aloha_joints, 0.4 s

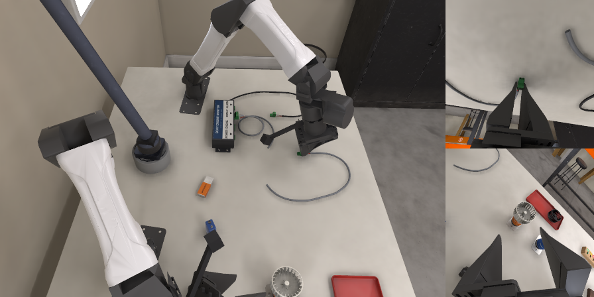R joints -52 -22 146 43 39 66, 293 -343 915, 71 36 -61, 70 -48 53, 75. L joints 32 30 91 47 104 44, 418 87 814, 31 8 -95, -23 97 1, 12. Camera 277 -541 1524, -9 64 -76, 99 15 1
[0.563, 0.519, 1.585, 0.813, 1.810, 0.765, 0.16, -0.910, -0.388, 2.540, 0.745, 0.682, 1.148, 1.00]

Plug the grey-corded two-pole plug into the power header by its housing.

[0.565, 0.508, 1.593, 0.831, 1.811, 0.770, 0.06, -0.910, -0.388, 2.540, 0.745, 0.682, 1.148, 1.00]
